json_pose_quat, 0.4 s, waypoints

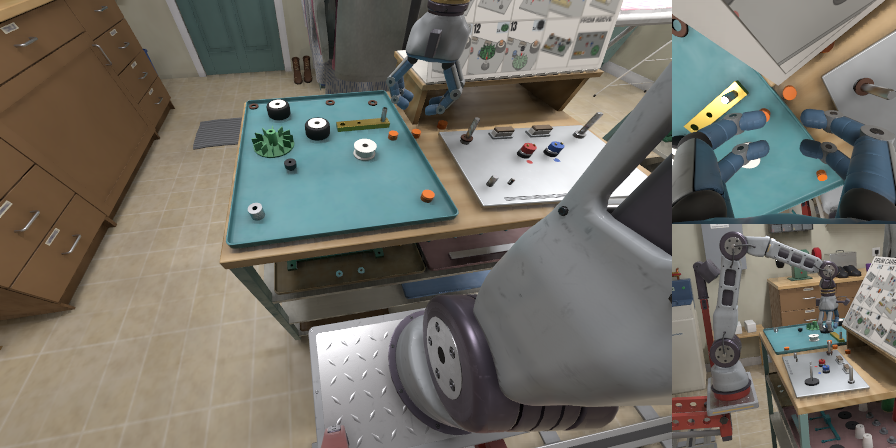R 753 -62 77, -1 0 -100, -58 -81 1, 33, tips 18 -25 131, 18 24 131, -18 25 130, -18 -24 130. Base. Camera 318 179 317, 57 -9 -81, -16 -99 0
{"arm": {"position": [0.753, -0.062, 0.077], "rotation": [0.002, 0.952, -0.306, -0.005], "gripper": 0.033, "thumb": [0.018, -0.025, 0.131], "index": [0.018, 0.024, 0.131], "middle": [-0.018, 0.025, 0.130], "ring": [-0.018, -0.024, 0.130]}, "base": [0.000, 0.000, 0.000]}

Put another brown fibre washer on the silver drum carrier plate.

{"arm": {"position": [0.872, 0.054, 0.049], "rotation": [0.003, 0.991, -0.137, -0.003], "gripper": 0.034, "thumb": [0.018, -0.025, 0.130], "index": [0.018, 0.025, 0.130]}}
